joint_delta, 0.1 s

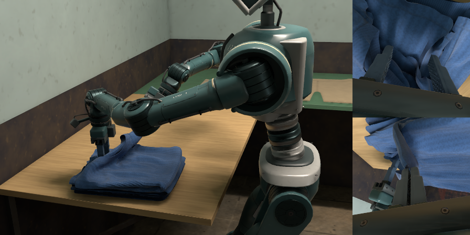R joints 65 57 -82 128 49 -56 -5, 436 -117 964, 48 40 -78, -88 21 -43, 2. L joints 68 1 -73 51 64 -87 -125, 557 0 880, -1 -4 -100, 15 -99 4, 56. Torso joints 442. Base. Camera -12 1281 1489, 22 -92 -33, -97 -23 -3

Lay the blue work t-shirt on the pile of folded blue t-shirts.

R500500500500499500501499 L501494502500505489505515
